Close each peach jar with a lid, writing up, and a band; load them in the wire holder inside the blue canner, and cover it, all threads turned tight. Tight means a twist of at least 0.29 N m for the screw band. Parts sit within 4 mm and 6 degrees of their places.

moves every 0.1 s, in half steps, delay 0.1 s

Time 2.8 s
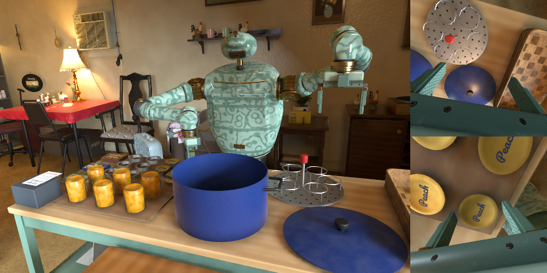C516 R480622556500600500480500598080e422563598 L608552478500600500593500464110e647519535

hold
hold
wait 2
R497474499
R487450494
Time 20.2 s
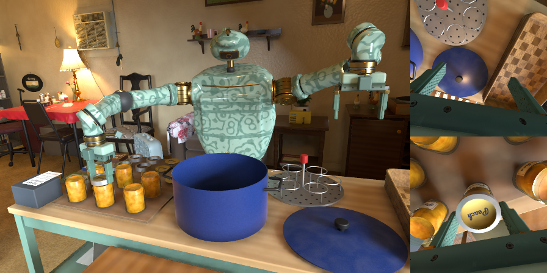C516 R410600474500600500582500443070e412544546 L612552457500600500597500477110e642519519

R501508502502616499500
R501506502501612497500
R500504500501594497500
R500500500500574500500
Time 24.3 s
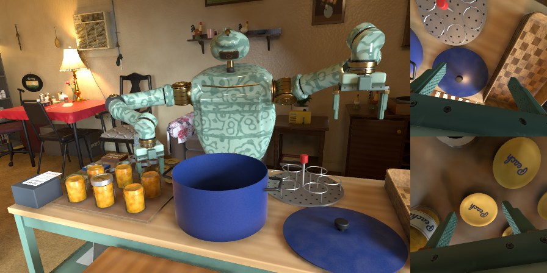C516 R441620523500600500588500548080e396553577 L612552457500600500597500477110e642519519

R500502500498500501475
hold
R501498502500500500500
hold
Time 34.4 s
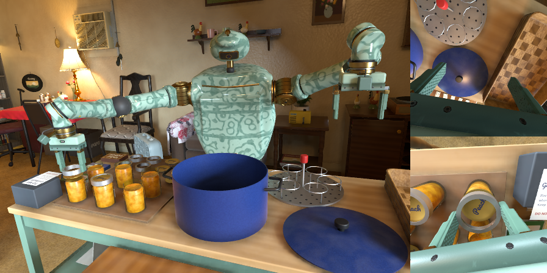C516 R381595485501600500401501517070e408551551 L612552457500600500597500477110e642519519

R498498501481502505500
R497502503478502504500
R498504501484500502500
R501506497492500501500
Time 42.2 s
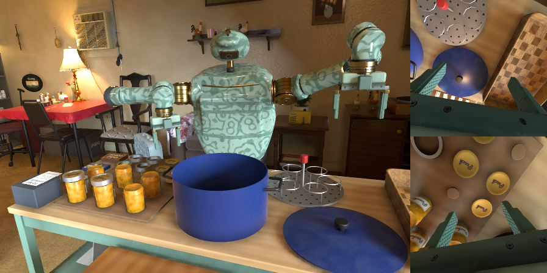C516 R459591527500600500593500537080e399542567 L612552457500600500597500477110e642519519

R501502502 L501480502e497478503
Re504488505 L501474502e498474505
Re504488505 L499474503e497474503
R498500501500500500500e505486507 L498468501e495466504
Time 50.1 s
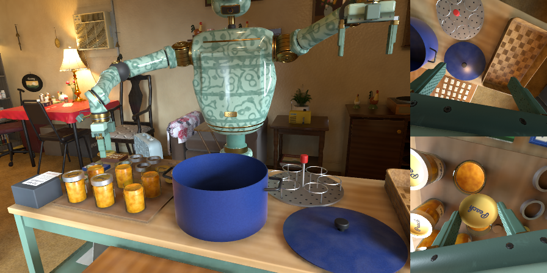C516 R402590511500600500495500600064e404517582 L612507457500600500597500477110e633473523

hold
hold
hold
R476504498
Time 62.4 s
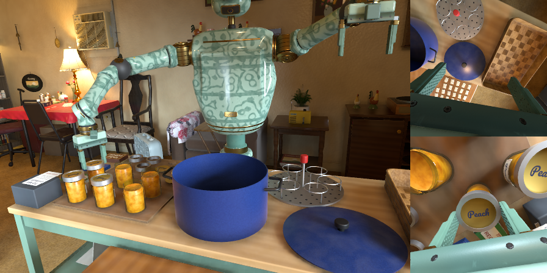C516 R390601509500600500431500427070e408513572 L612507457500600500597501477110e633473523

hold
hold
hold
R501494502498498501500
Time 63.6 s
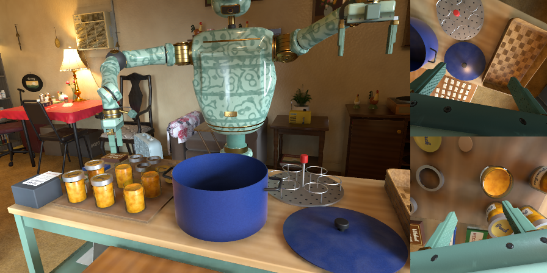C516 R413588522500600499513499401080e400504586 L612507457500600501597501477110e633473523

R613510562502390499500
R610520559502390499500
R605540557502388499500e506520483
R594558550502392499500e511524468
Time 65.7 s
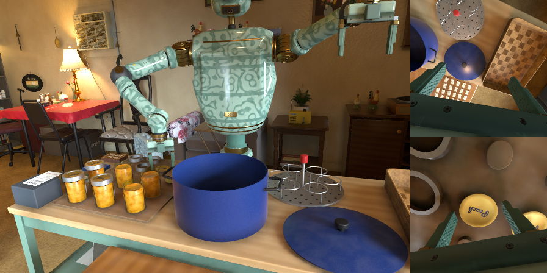C516 R450621544500600500598500519080e405522581 L612507457500600501597501477110e633473523

R500500500
hold
hold
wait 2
R500476500500490500500
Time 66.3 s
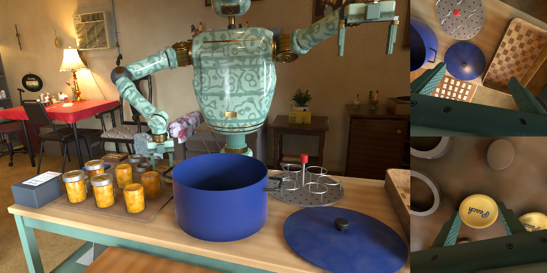C516 R449621543500600500598500519064e406522580 L612507457500600501597501477110e633473523

R496452495500474500500
R485434476500442500500
R471426457500410500500
R460426440500394500500e493450494
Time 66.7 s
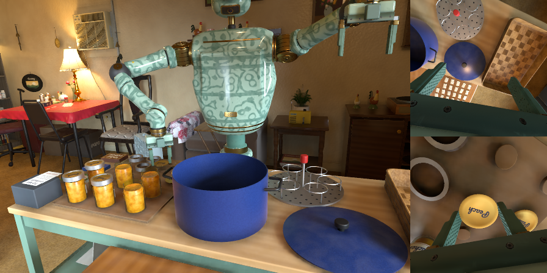C516 R448613541500600500592500539064e404517582 L612507457500600500597501477110e633473523

R455434431501392502500
R451440427501392502500
R451444427501392502500
R455452431500402500500
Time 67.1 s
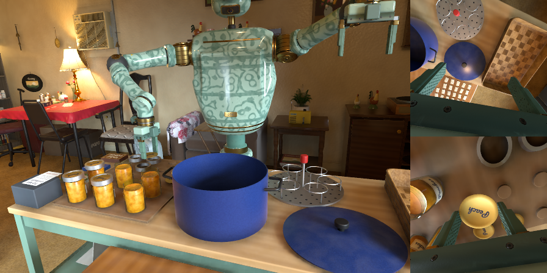C516 R439599528500600500538500593064e403509580 L612507457500600501597500477110e633473523

R461462442498418501500
R472474459498440501500
R485488476498464501500
R494502489500482500500
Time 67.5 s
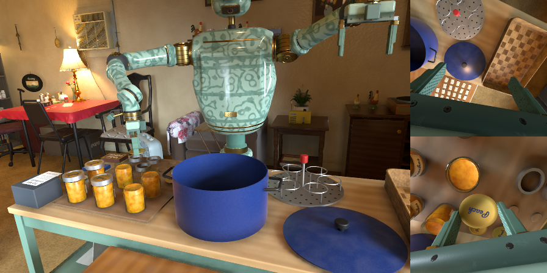C516 R431590515501600500478500598064e404507577 L612507457500600501597500477110e633473523

R497508497
R500508500
hold
hold
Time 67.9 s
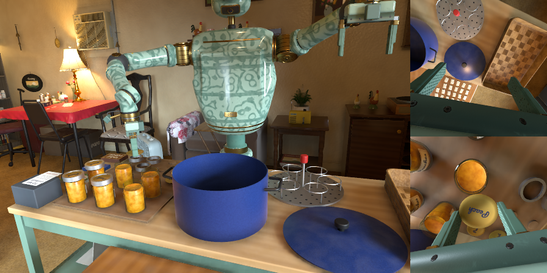C516 R430591513501600500470500596064e405508575 L612507457500600501597501477110e633473523

hold
R474502493
R449508485
R441516484
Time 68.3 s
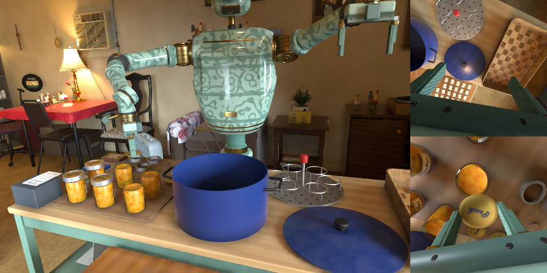C516 R426592512501600500470500596064e405508575 L612507457500600500597501477110e633473523

R448524486499502503500
R469524490
R488520496
R496516501
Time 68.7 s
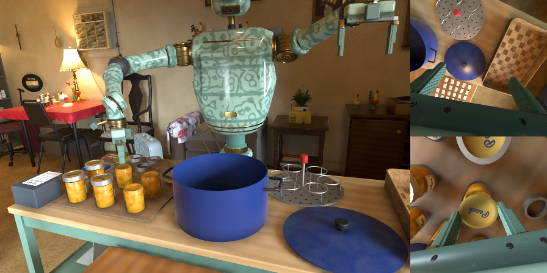C516 R418597509500600500471500596064e406511574 L612507457500600501597500477110e633473523

R499512503
hold
hold
hold
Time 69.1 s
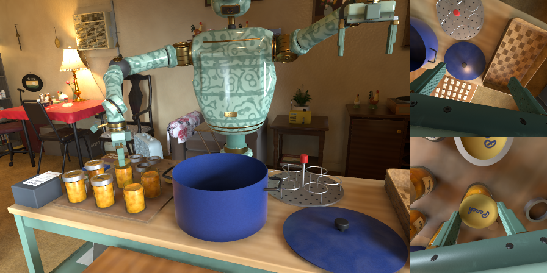C516 R417599509500600500471500596064e406513574 L612507457500600501597501477110e633473523

R500498500500500500516
hold
hold
hold
R502488506500498500500
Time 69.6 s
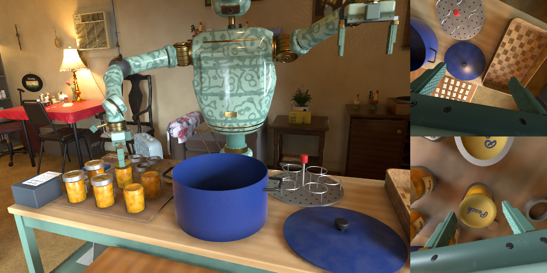C516 R417599509500600500471500596080e406513574 L612507457500600501597501477110e633473523

R500470513500496500500
R495462538500494500506e478472538
R491472578500490500500e465472573
R490486609500486500500
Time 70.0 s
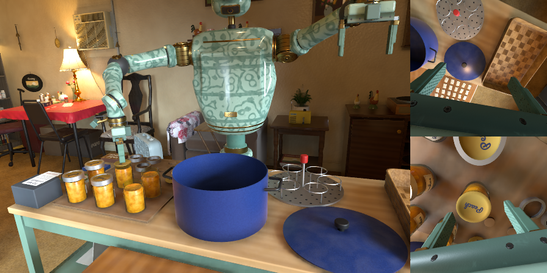C516 R417594513500600500469500595086e404509578 L612507457500600501597501477110e633473523

R489496624502484499500
R487502629502484499500
R487506629502484499500
R488512628500484500500
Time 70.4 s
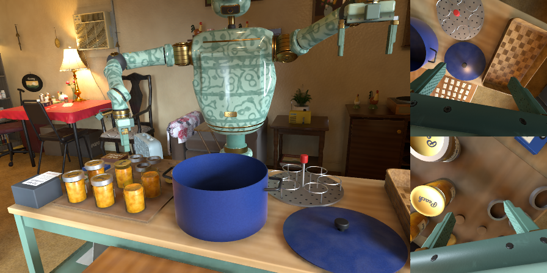C516 R415592537500600499459500591086e397507601 L612507457500600501597501477110e633473523

R488516628501484502500
R488526626503484501500
R486536623502484499500
R490548609502484499500
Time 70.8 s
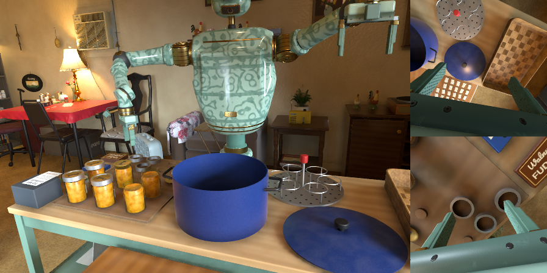C516 R412596564500600499448500585086e397505625 L612507457500600501597501477110e633473523

R493560584502486499500e510500537 Le500500500
R494560553502488499500
R497546525501492502500
R499528509
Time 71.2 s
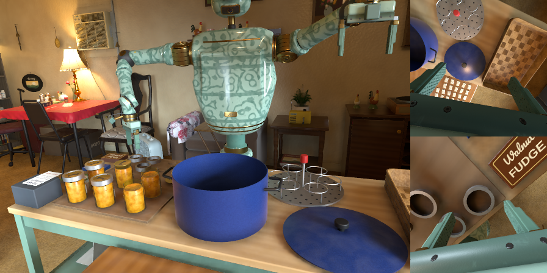C516 R411608582501600500440501580086e400504635 L612507457500600500597501477110e633473523

hold
R501502502
hold
hold
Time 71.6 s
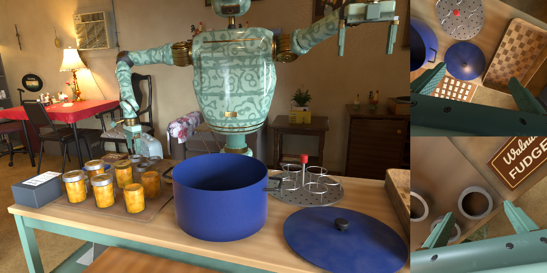C516 R411611583500600500438500579086e399505633 L612507457500600500597501477110e633473523

R504522494
R509542490499500498500
R508546493
R503536497
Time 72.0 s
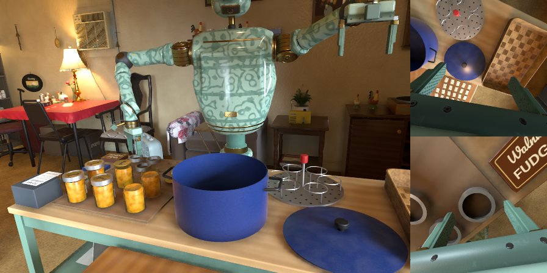C516 R412616582500600500438500579086e398506628 L612507457500600500597501477110e633473523

R500526500
R501518502
R500510500
R500502500500500500472
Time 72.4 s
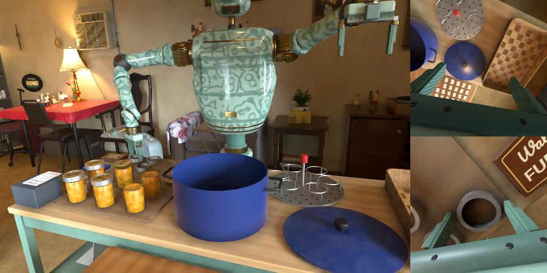C516 R412622582500600500439500579086e397509622 L612507457500600500597500477110e633473523

hold
hold
hold
hold
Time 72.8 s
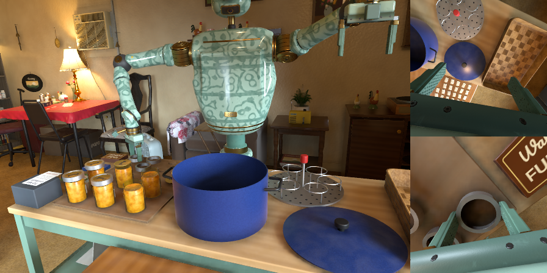C516 R412623582500600500439500579070e397509622 L612507457500600501597501477110e633473523

hold
R500474500500496500500
R500444496500490500500
R503414475500476500500
R505398451500462500500
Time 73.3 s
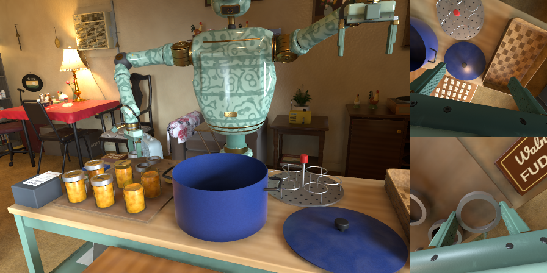C516 R412615581500600500434500576070e398507626 L612507457500600501597500477110e633473523

R508406418500452500500
R511428393502450499500
R513450375502450499500
R515462368500450500500
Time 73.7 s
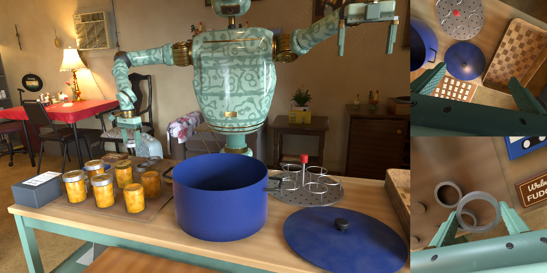C516 R414597563500600500413500549070e397505625 L612507457500600500597500477110e633473523

R514474367498450501500
R515484368498452501500
R513490365500452500500
R513494371500452500500
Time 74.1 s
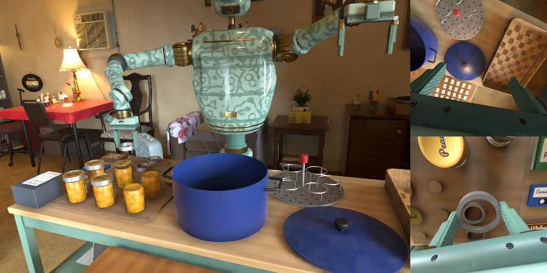C516 R416593534500600500401500514070e397508601 L612507457500600500597500477110e633473523

R512498384498456501500
R510500407497466499500
R505502438498478501500
R501506468498488501500
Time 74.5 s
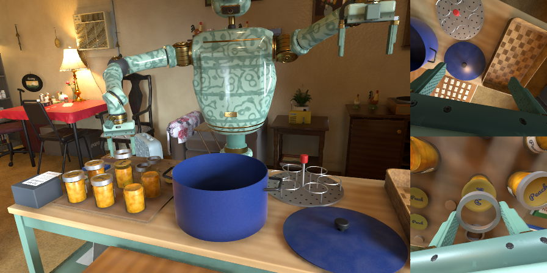C516 R419592511501600501401501485070e404512579 L612507457500600500597500477110e633473523

R500512487498494501500
R499514498
hold
hold
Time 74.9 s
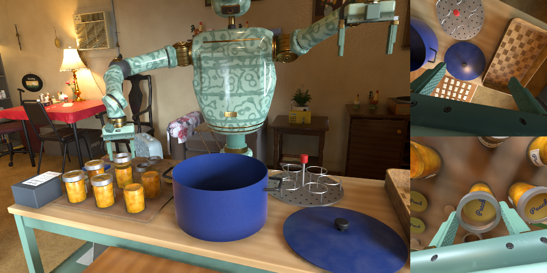C516 R419595508500600500402500481070e406514575 L612507457500600500597500477110e633473523

hold
R497502497507502502500
R496506495516502503500
R499508496518500504500
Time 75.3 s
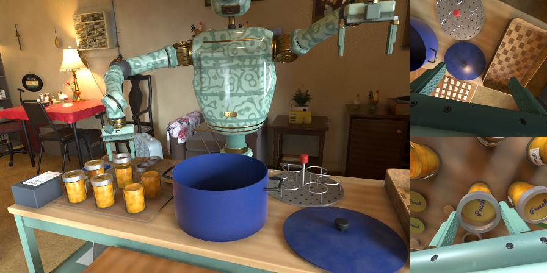C516 R418595508500600503402500482070e407514574 L612507457500600500597500477110e633473523

R500508500517500504500
R500508504
R498506505
R500506504
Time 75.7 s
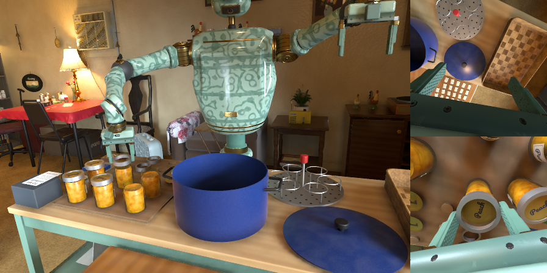C516 R418597508497599513402500482070e411515568 L612507457500600501597501477110e633473523

R500506504
R500506504493500498500
R499506503489500498500
R499506503483500496500
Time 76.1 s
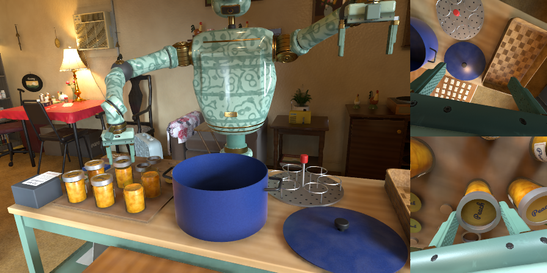C516 R418598509498600510402500482070e410516569 L612507457500600501597501477110e633473523

R500504500482500496500
hold
R500500500496500500500
hold
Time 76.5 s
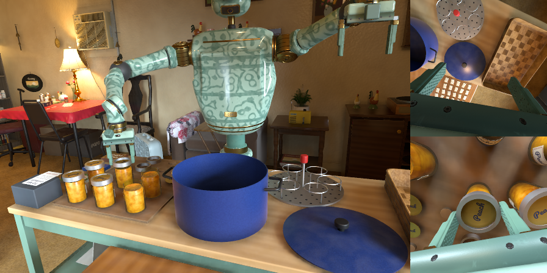C516 R418599509500600500402500482070e407516575 L612507457500600500597501477110e633473523

hold
R501504502
R501510502500504500500
R500510500500526500500
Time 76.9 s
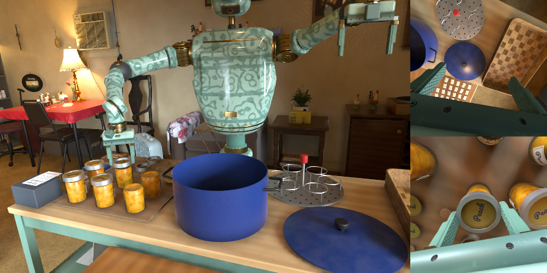C516 R418600509500600500402500482070e407516575 L612507457500600500597501477110e633473523

R500510500500554500500
R500510500500584500500e502494493
R500510500500606500500e502490493
R500510500499616498500e502492493
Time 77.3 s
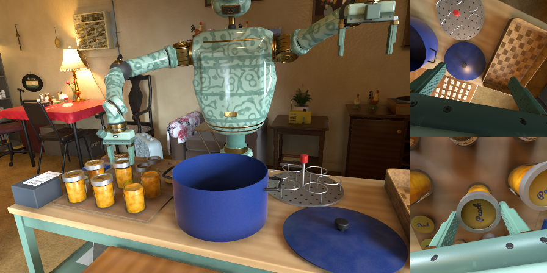C516 R418600509500600500404500528070e407516574 L612507457500600500597501477110e633473523

R500510500499618498500
R502510499499618498500
R502510499499618498500
R502510499499618498500
